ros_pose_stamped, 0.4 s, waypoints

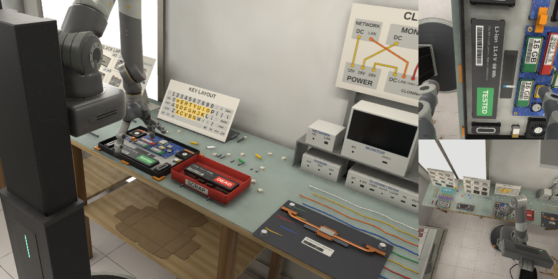R 370 107 77, 1 0 -100, 100 -4 1, 152, tips 0 -90 177, 30 124 157, 0 91 178, -30 124 157. Base. Camera -566 -876 768, 74 50 -45, 59 -81 6
pose: {position: {x: 0.3698, y: 0.1069, z: 0.0765}, orientation: {x: 0.720, y: 0.694, z: 0.004, w: 0.006}}
gripper: {position: 0.1523}
thumb: {thumb_x: 0.0000, thumb_y: -0.0896, thumb_z: 0.1769}
index: {index_x: 0.0303, index_y: 0.1243, index_z: 0.1570}
middle: {middle_x: 0.0000, middle_y: 0.0907, middle_z: 0.1781}
ring: {ring_x: -0.0303, ring_y: 0.1244, ring_z: 0.1569}
base: {forward: 0.0000, left: 0.0000, turn_left: 0.000}

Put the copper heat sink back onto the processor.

pose: {position: {x: 0.3764, y: 0.0751, z: 0.0764}, orientation: {x: 0.720, y: 0.694, z: 0.004, w: 0.006}}
gripper: {position: 0.1337}
thumb: {thumb_x: 0.0000, thumb_y: -0.0780, thumb_z: 0.1762}
index: {index_x: 0.0303, index_y: 0.1246, index_z: 0.1567}
middle: {middle_x: 0.0000, middle_y: 0.0776, middle_z: 0.1785}
ring: {ring_x: -0.0303, ring_y: 0.1246, ring_z: 0.1574}
